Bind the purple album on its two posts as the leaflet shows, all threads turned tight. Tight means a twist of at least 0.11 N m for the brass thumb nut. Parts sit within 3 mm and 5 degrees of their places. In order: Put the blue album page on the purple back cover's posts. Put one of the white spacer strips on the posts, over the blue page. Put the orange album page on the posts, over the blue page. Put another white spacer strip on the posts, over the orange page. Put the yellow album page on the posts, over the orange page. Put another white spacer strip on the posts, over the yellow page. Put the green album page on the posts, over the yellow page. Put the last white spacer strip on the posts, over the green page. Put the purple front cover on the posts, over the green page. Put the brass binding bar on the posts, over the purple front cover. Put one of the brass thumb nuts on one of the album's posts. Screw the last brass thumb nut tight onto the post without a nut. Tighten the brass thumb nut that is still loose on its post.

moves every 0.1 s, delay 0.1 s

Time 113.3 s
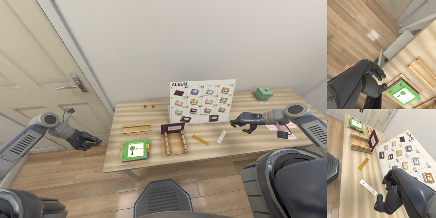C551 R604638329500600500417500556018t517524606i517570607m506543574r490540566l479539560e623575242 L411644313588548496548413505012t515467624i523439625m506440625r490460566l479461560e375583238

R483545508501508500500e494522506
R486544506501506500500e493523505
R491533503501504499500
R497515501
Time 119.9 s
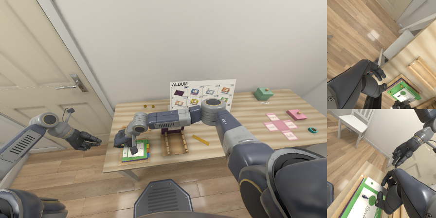C551 R446650307501600499401501489009t518530607i518562608m506545563r490542556l478542551e549588321 L411643312588548496548413505012t515467624i523439625m506440625r490460566l479461560e376582237

R496514500
R501504500500500501500
hold
hold
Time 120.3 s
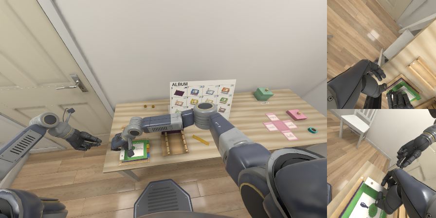C551 R442656306500600500401500487009t518530607i518562608m506545563r490542556l478542551e544591319 L411644312588548496548413505012t515467624i523439625m506440625r490460566l479461560e376583237

hold
hold
hold
R502499500
hold
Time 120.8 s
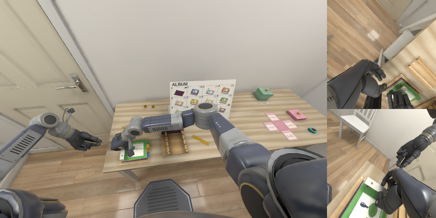C551 R442656306500600500401500487009t518530607i518562608m506545563r490542556l478542551e544591319 L411644312588548496548413505012t515467624i523439625m506440625r490460566l479461560e376583237

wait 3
R502500500
R502503500
R502506499
R501508498
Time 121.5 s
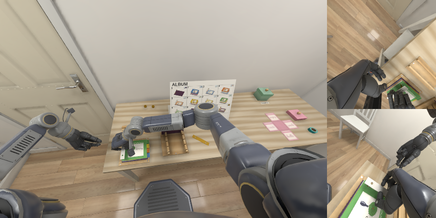C551 R443657307500600499401500487009t518530607i518562608m506545563r490542556l478542551e545592319 L411644312588548496548413505012t515467624i523439625m506440625r490460566l479461560e376583237

R501508499
R501507499
R501507499
hold
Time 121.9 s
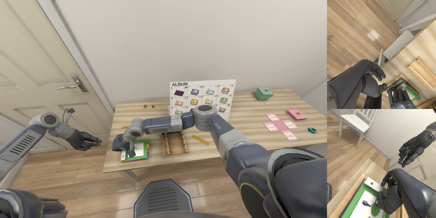C551 R443661307500600499401500487009t518530607i518562608m506545563r490542556l478542551e545594318 L411644312588548496548413505012t515467624i523439625m506440625r490460566l479461560e376583237

R501501499
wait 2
Rt500506497i501493497
Rt500502499i500498499
Rt500499500i500501500
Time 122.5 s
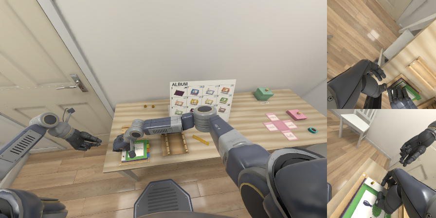C551 R443662307500600500401500487009t518530607i519562608m506545563r490542556l478542551e544594318 L411644312588548496548413505012t515467624i523439625m506440625r490460566l479461560e376583237

Rt500497500i500502500
Rt500496500i500504500
Rt500498500m500499504r500498502l500499501
Ri499502500m500499506r500498506l501497503
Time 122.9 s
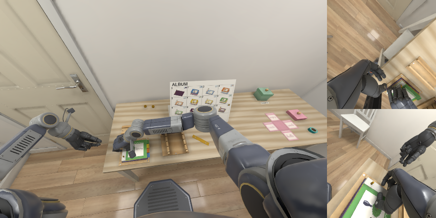C551 R443662307500600500401500487013t518527607i518565608m506545563r490542556l478542551e544594318 L411644312588548496548413505012t515467624i523439625m506440625r490460566l479461560e376583237

Rm500500506l501498505
Rt499500500m500500506
R501499499m500499505r500500502l500500502
R501497499m500499504r500500502l500500502
